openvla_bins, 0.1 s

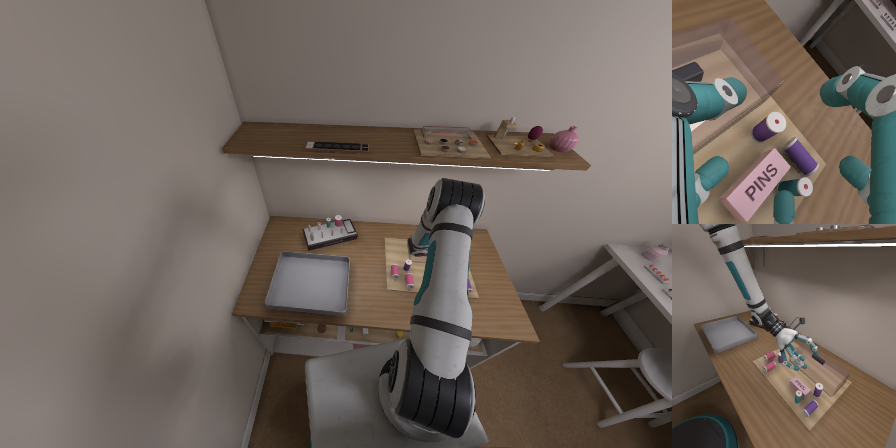R 519 135 1038, 81 21 55, 9 88 -47, 92, tips 0 -54 146, 51 -17 146, 31 44 146, -31 43 146, -51 -16 146. Base. Camera 1822, 0 -68 -73

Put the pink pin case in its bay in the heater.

136 138 130 128 131 132 149 128 128 128 128 128 128 128 128 128 128 128 128 128 128 128 128 128 128
